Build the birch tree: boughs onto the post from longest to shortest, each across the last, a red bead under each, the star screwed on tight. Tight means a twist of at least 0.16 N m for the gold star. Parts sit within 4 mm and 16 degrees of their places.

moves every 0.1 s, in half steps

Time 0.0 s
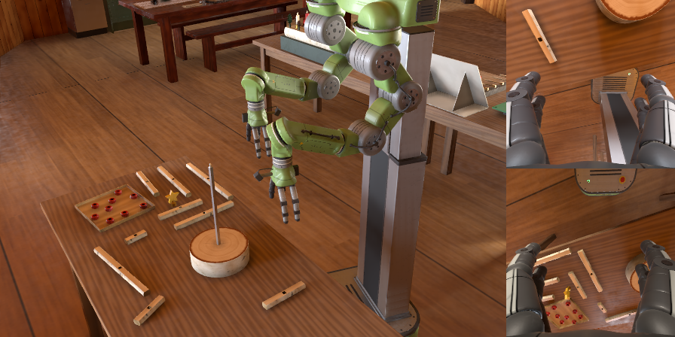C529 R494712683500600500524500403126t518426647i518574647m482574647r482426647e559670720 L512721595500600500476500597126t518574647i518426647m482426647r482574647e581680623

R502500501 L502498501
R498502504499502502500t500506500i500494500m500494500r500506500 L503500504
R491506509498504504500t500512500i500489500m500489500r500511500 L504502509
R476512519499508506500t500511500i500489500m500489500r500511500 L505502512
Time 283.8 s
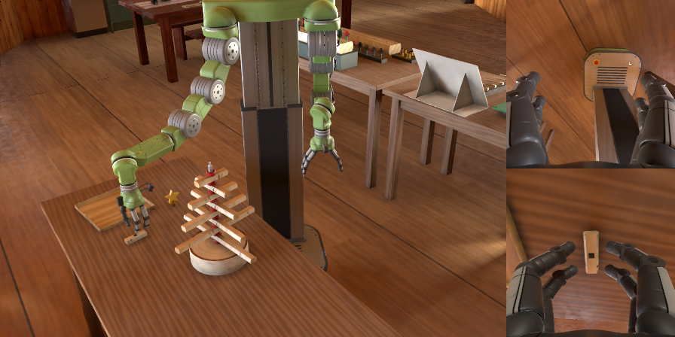C529 R380764642500600500564500423039t519473647i518528647m482528646r482473646e426694704 L558756714500600500400500497126t518574647i518426647m482426647r482574647e566711789

hold
R502508501
R504522500
R506538501
R505548503
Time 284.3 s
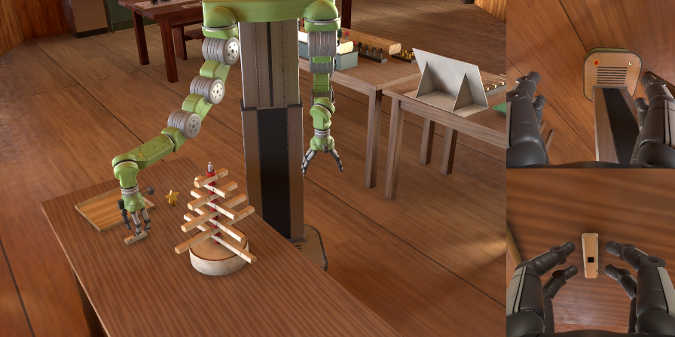C529 R381768642500600500564500423039t519473647i518528647m482528646r482473646e426694703 L557756714500600500400500497126t518574647i518426647m482426647r482574647e566711789

R502540501
R502526501
R502510501
hold
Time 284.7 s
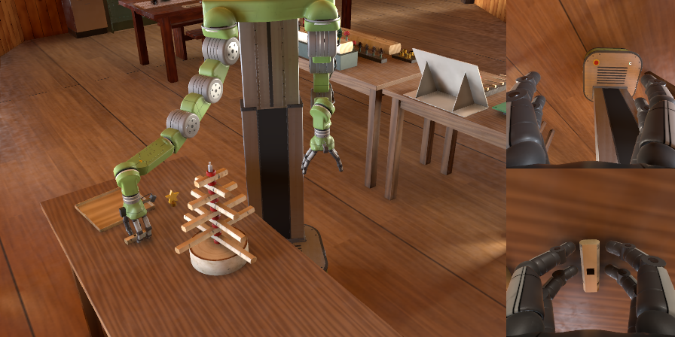C529 R381775641500600500564500423039t519473647i518528647m482528646r482473646e425693702 L557756714500600500400500497126t518574647i518426647m482426647r482574647e566711789

hold
Rt500503500i500497500m500498500r500502500
Rt500509500i500491500m500492500r500508500
Rt500511500i500489500m500489500r500511500
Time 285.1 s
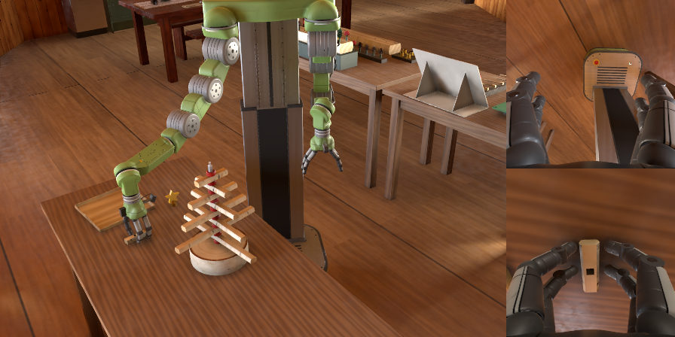C529 R381775641500600500564500423033t519476647i518525647m482526646r482475646e426694702 L558756714500600500400500496126t518574647i518426647m482426647r482574647e566711789

Rt500506498i500490497m500491498r500509498
Rt500501500i500499500m500499500r500501500
Rt500507498i500490497m500492498r500508498
Rt500516494i500479492m500481493r500520492
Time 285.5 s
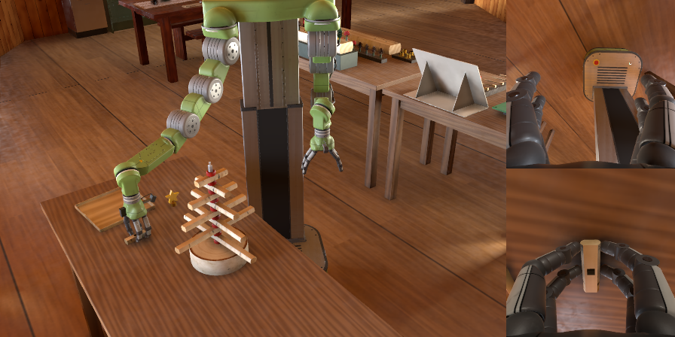C529 R381775641500600500564500423023t519481647i518520647m482520646r482481646e426694702 L557756714500600500400500497126t518574647i518426647m482426647r482574647e566711789

Rt500524489i500467484m500469485r500532485
R501496503t500524489i500467483m500469484r500532484
R501492503t500522490i500468484m500471486r500529486
R502484501t500520491i500470486m500472487r500527487
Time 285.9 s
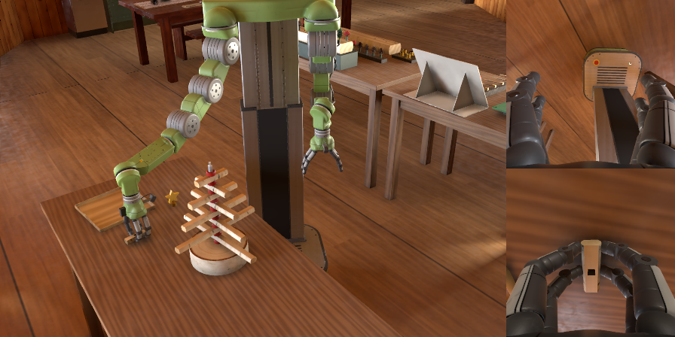C529 R381775642500600500564500423020t519483646i518519646m482519646r482483646e426694702 L557756714500600500400500497126t518574647i518426647m482426647r482574647e566711789

R502474501t500519492i500471487m500473488r500526488
R502466501i500472487m500474488r500525488
R503470504t500518492m500474489r500525489
R502478501i500473488m500475489r500524489
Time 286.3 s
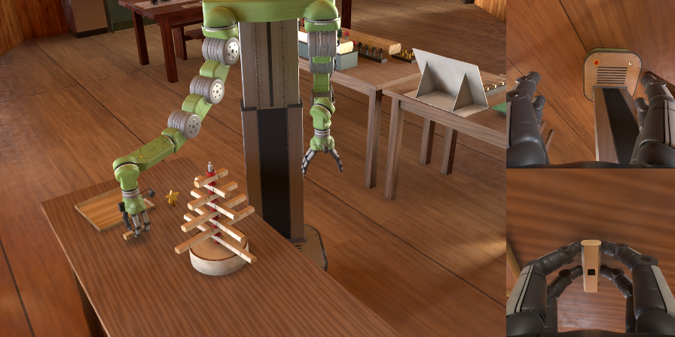C529 R381769641500600499564500423020t519483646i518519646m482519646r482483646e426695703 L558756714500600500400500496126t518574647i518426647m482426647r482574647e566711789

R502488501
hold
hold
hold
R503494504 L502496501
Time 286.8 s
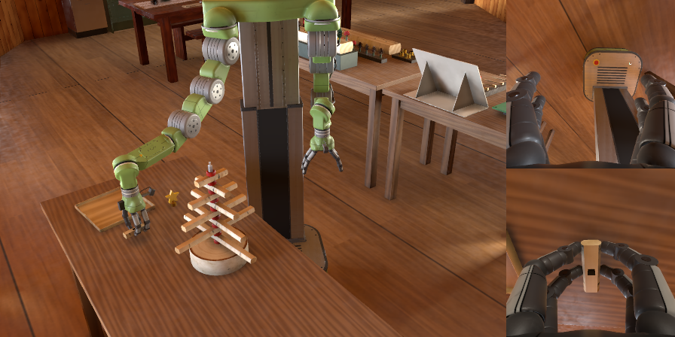C529 R381768641500600500564500423020t519483646i518519646m482519646r482483646e426694703 L557756714500600500400500497126t518574647i518426647m482426647r482574647e566711789

R503482504e499482497 L501484503e500484500
R501466503e499464497 L503468504e500468500
R500450500e499452497 L504454502e500456500
R503442504e501456498 L502444501e499452497
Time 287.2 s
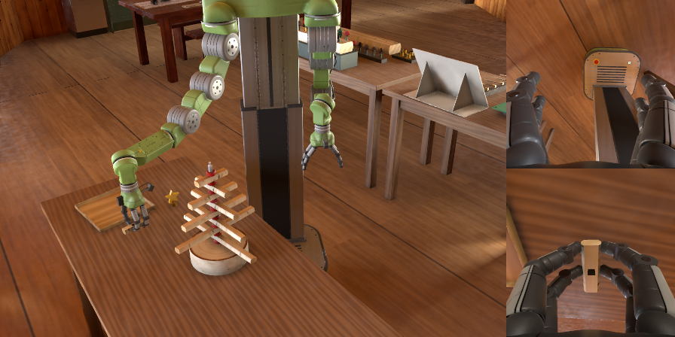C529 R381762641500600500564500423020t519483646i518519646m482519646r482483646e426689703 L558750714500600500400500496126t518574647i518426647m482426647r482574647e566706789

R504440502e501454498 L502442501e500450496
R501448503e499452497 L501450503e501452498
R501454503e499452497 L502456501e500454500
R501452503e499452497 L502456501e500454500
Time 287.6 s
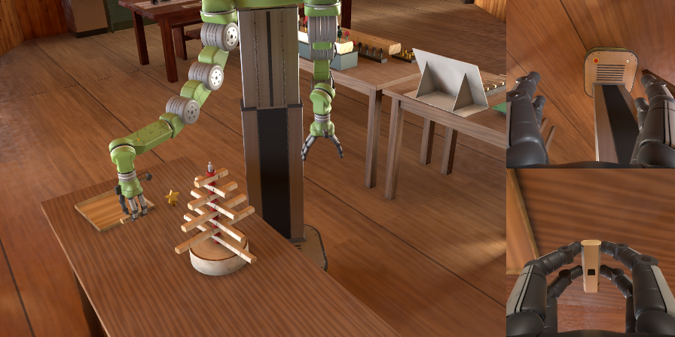C529 R381751641500600500564500423020t519483646i518519646m482519646r482483646e426679703 L557740714500600500400500497126t518574647i518426647m482426647r482574647e566696789

R504454502e499452497 L502456501e500454500
R504462502e499452497 L501464503e500456500
R503478504t500517493m500476490r500523490e499466497 L503478504e501472503
Re499486497
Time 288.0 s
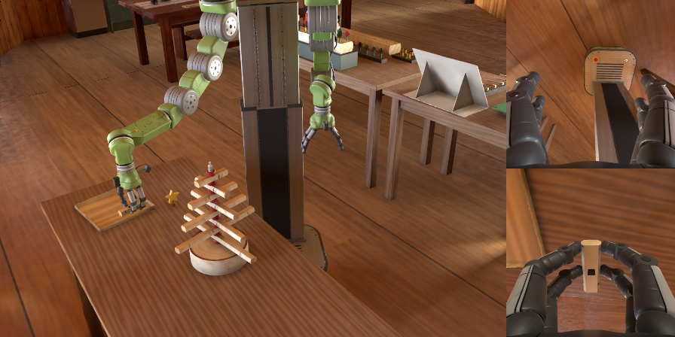C529 R381744641500600500564500423020t519483646i518519646m482519646r482483646e426670703 L557732714500600500400500497126t518574647i518426647m482426647r482574647e566687789

hold
hold
hold
R504496502
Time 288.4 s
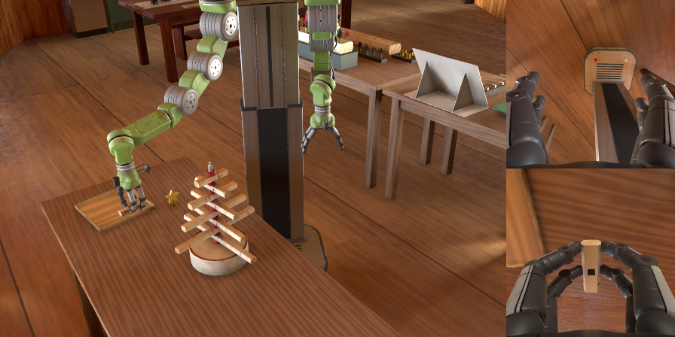C529 R381744641500600500564500423020t519483646i518519646m482519646r482483646e426670703 L558732714500600500400500496126t518574647i518426647m482426647r482574647e566687789

R509490500500494500500i500474489
R515482497500488500500
R529466493500478500500 L502500501
R542450486502466501500
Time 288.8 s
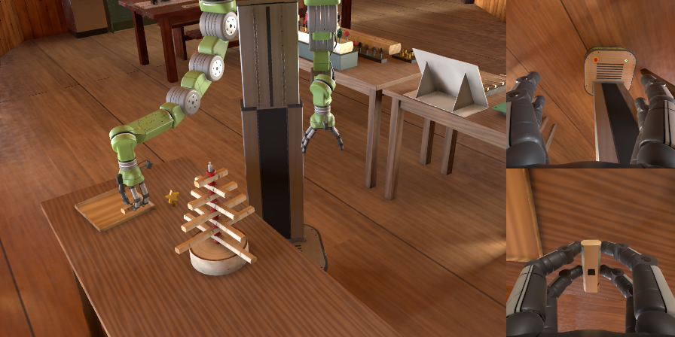C529 R385739640500600500572500431020t519483646i518519646m482519646r482483646e428671704 L557732714500600500400500496126t518574647i518426647m482426647r482574647e566687789

R556434480502456501500
R564424478500448500500
R569420478500444500500
R571418477501442498500
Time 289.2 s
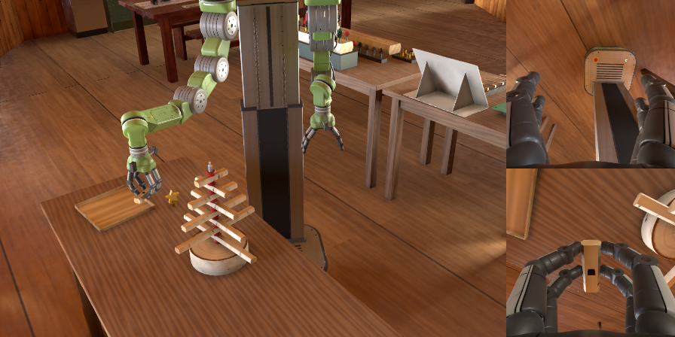C529 R398725635499600500592501462020t519483646i518519646m482519646r482483646e435670703 L558732714500600500400500496126t518574647i518426647m482426647r482574647e566687789

R572418475501442498500
R570418476501444498500
R568418475500444500500
R570418476502442501500
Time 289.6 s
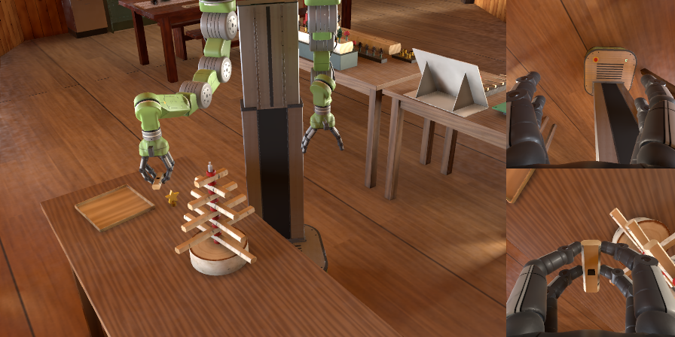C529 R412708630499600499600501501020t519483646i518519646m482519646r482483646e440665700 L558732714500600500400500497126t518574647i518426647m482426647r482574647e566687789

R571418474503442499500
R570418476501444498500
R570418476501444498500
R567420477500446500500e527426483 Le500502500
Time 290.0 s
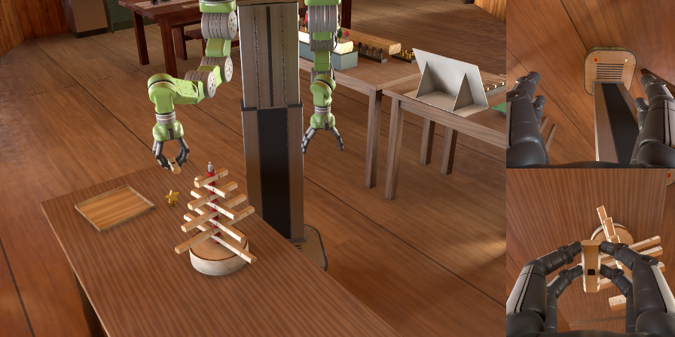C529 R426692624500600500591501541020t519483646i518519646m482519646r482483646e446654696 L558732714500600500400500496126t518574647i518426647m482426647r482574647e566687789

R559428479500452500500e525426484 Le500504500
R549440485500460500500e520436488 Le499504497
R534460491500472500500
R521474495501482498500
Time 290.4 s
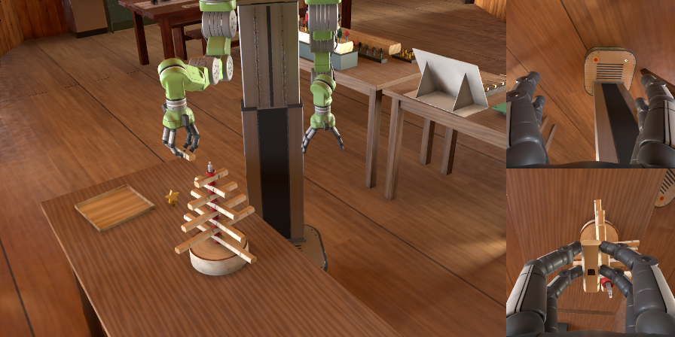C529 R435681621499600500578501563020t519483646i518519646m482519646r482483646e451641694 L558732714500600500400500497126t518574647i518426647m482426647r482574647e566688789

R510486498
hold
hold
hold
hold
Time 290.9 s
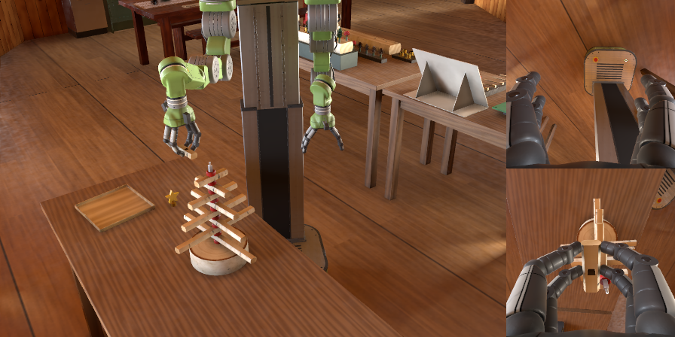C529 R436680621500600500577500564020t519483646i518519646m482519646r482483646e451639693 L558732714500600500400500497126t518574647i518426647m482426647r482574647e566688789

R501500503
hold
hold
hold
R510498498499498502500
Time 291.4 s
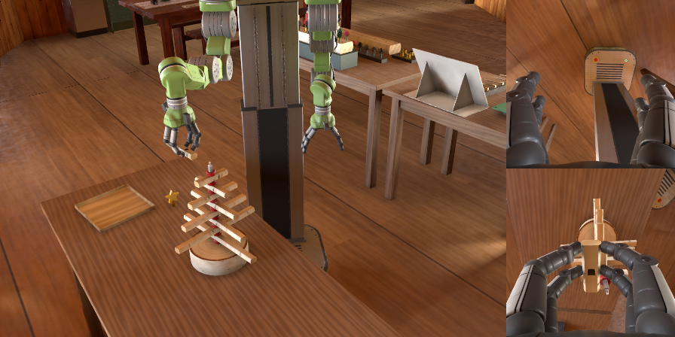C529 R436680621500600500577500564020t519483646i518519646m482519646r482483646e451639693 L558732714500600500400500497126t518574647i518426647m482426647r482574647e566688789

R522498493
R541498483
R555498473
R565500467
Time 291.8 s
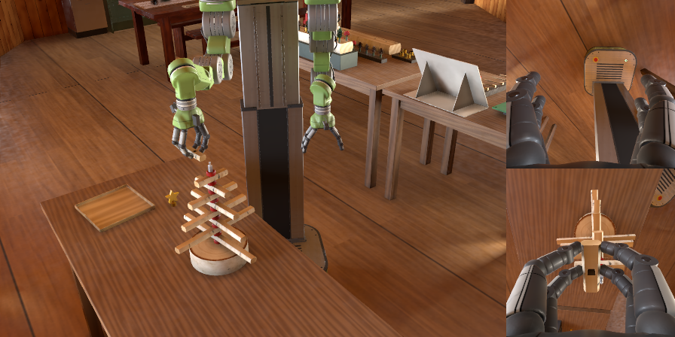C529 R444680616499600500576500565020t519483646i518519646m482519646r482483646e454639690 L558732714500600500400500496126t518574647i518426647m482426647r482574647e566688789

R567500468498498499500
R552504476
R532510488
R514518496
